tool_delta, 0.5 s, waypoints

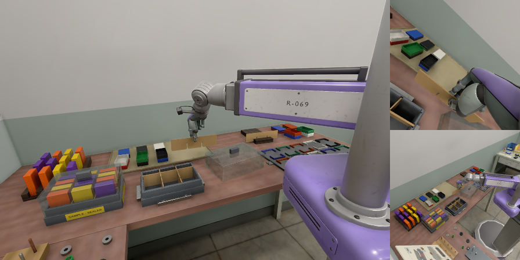R -18 288 733, 0 100 1, -27 -1 96, 0, tips 15 39 122, 24 54 121, 7 54 123, -8 30 70, -18 31 63. Base. Camera 441, -2 33 95, 100 5 0

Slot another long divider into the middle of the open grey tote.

R606422518500501498500t501504499i500498500m499497498r500500499l501500501
